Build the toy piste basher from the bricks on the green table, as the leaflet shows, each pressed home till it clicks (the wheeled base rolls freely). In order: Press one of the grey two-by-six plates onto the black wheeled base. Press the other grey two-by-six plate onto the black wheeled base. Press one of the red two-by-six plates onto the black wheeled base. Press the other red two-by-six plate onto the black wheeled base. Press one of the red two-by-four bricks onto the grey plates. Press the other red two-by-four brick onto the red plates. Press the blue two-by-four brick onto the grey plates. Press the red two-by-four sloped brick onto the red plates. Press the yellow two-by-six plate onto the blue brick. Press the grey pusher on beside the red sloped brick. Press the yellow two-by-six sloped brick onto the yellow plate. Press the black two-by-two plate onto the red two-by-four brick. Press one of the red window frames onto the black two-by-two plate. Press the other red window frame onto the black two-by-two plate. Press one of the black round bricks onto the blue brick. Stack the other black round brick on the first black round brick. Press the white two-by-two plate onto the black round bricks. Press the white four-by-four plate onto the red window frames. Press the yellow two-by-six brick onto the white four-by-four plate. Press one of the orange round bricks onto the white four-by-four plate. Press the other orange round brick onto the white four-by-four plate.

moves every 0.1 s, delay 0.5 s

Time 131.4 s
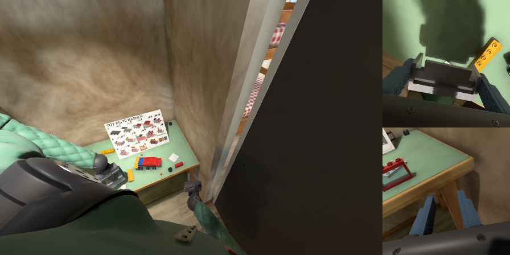C545 R501732356492533594600505506034e582687207 L380708337500600500569500572094e326541314 E525545

L555497535501484500500
L552498535501483500500
L552499536501480500500e522549522
L547506531501475500500e525547522
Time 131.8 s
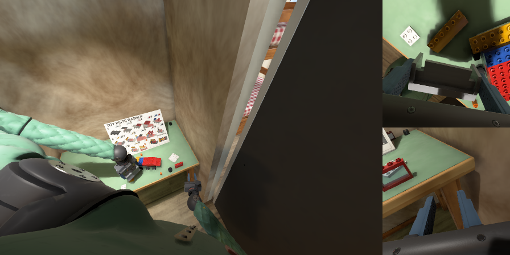C545 R501732356492533594600505506034e581687207 L404704349500600500552500586094e327554318 E525545

L538515524501473500500
L524524514501480500500
L510528504500491500500
L502519499
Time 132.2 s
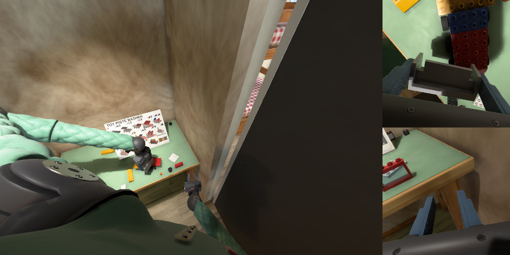C545 R501732356492533594600505506034e581687207 L428703366500600500527500596094e334579327 E525545

hold
hold
hold
L499501498500499500500
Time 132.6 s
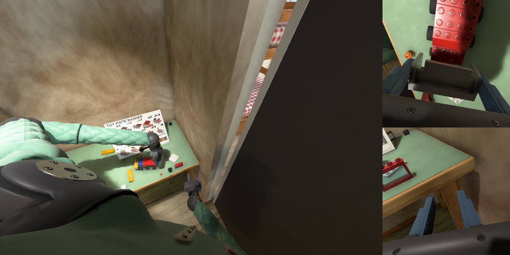C546 R500732356492533594600505506034e581687206 L441711375500600500496500600094e342594332 E525545

L498504498
L498509498500500499500
L498512498
L495511498
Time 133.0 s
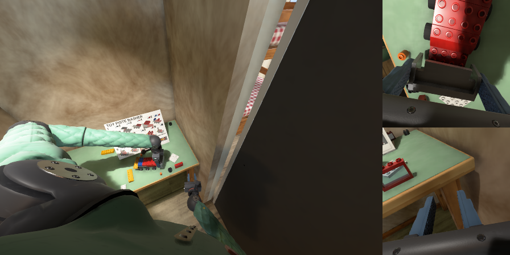C545 R501732356492533594600505506034e581687206 L442715375500600500495500600094e342595332 E525545

L492508498
L493504498
L498503498
L500501499
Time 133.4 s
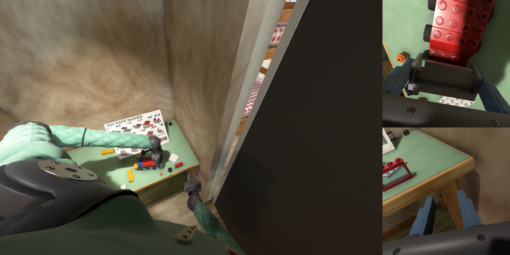C545 R501732356492533594600505506034e581687206 L441718375501600499495501600094e342597331 E525545

L501501500
hold
hold
L500499499
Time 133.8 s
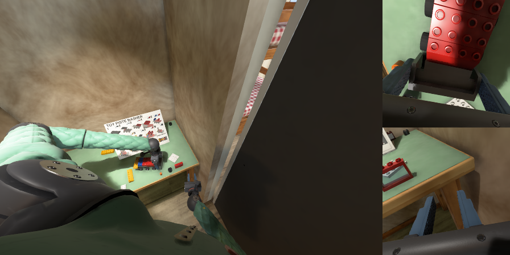C545 R501732356492533594600505506034e581687206 L438721374501600500495500600094e342597331 E525545

hold
hold
L501499498500500500515
hold
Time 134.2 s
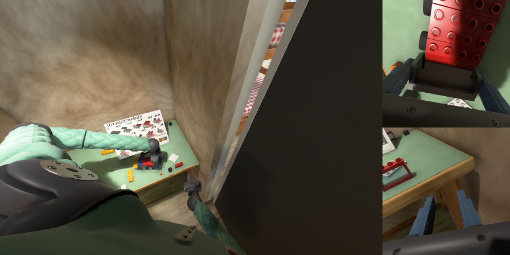C545 R501732356492533594600505506034e581687207 L438722375501600500495500600094e342597331 E525545

hold
L500498499
L500496499
L500488499
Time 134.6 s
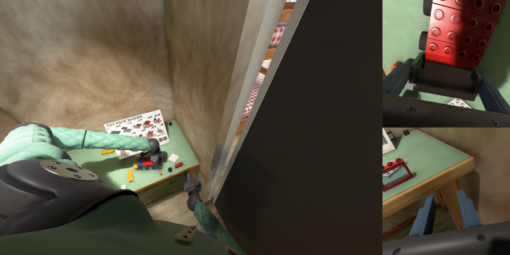C545 R501732356492533594600505506034e581687207 L438722375501600500495500600094e342597331 E525545

L501478499
L501473499
L500474499500502501500
L495484498499514501500
